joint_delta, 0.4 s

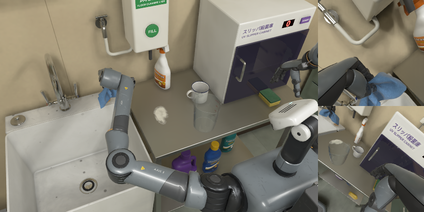R joints 99 115 -50 119 -62 98 -143, 332 -239 1131, -16 3 -99, 99 2 -15, 96, tips 17 -13 122, 29 106 123, 6 107 125, -18 107 121. L joints 72 73 -56 83 71 -52 28, 755 358 1002, 26 -1 -96, -96 6 -26, 0, tips 17 -36 123, 24 -52 125, 6 -52 125, -13 -48 121. Torso joints 492. Camera -235 527 1831, 66 -27 -70, -38 -92 0

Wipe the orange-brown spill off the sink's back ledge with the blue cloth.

R500502500502501499499500t500500500 L514423491335455567476500t506464482i498524488m500513493r500500500
